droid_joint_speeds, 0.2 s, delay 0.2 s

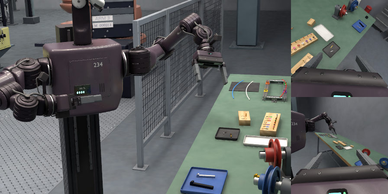R joints 72 62 -60 99 -38 64 -130, 472 -95 1093, -22 97 -7, 93 23 29, 110. L joints 94 140 -54 133 -74 35 -76, 283 453 1050, 66 -15 -73, -1 -98 20, 110. Torso joints 608. Camera 1913 -458 1526, -90 35 -28, 37 93 -3

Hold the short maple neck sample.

[-0.01, 0.00, 0.00, 0.00, 0.00, 0.00, -0.01, 0.00, -0.29, 0.08, -0.41, -0.68, 0.08, 0.25, -1.26, 0.36, 0.000]
